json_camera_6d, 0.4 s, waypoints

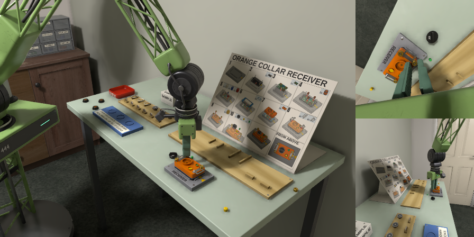R 27 112 969, 1 89 46, -3 -46 89, 16. Camera 1410, -1 -89 -46
{"arm": {"position": [0.027, 0.112, 0.969], "rotation": [-0.999, 0.026, -0.022, -0.032, -0.457, 0.889], "gripper": 0.016}}

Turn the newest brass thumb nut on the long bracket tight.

{"arm": {"position": [0.027, 0.116, 0.971], "rotation": [-0.902, 0.208, -0.378, -0.432, -0.408, 0.804], "gripper": 0.016}}
